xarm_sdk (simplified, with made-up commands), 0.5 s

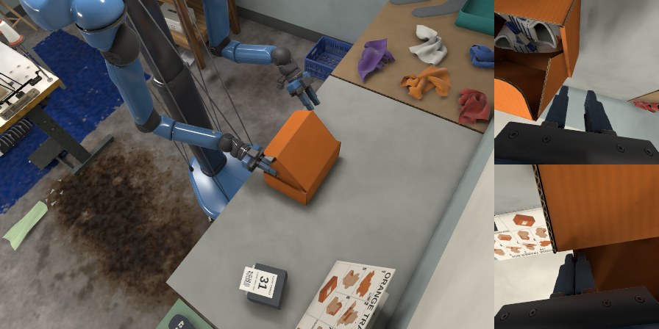R 498 -114 964, 99 3 -10, -3 100 -2, 6. L 481 186 1019, 73 -16 -67, 11 99 -13, 28. Base. Camera 901 -555 2030, -41 32 -85, 79 59 -15
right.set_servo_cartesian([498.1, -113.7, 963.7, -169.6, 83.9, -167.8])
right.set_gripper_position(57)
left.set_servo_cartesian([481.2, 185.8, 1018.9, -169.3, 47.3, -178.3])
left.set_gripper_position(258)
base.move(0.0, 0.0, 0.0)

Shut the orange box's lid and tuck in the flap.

right.set_servo_cartesian([498.4, -113.1, 963.4, -169.4, 83.9, -167.5])
right.set_gripper_position(0)
left.set_servo_cartesian([549.6, 181.7, 1055.3, -161.4, 28.1, -178.5])
base.move(0.0, -0.1, 0.0)
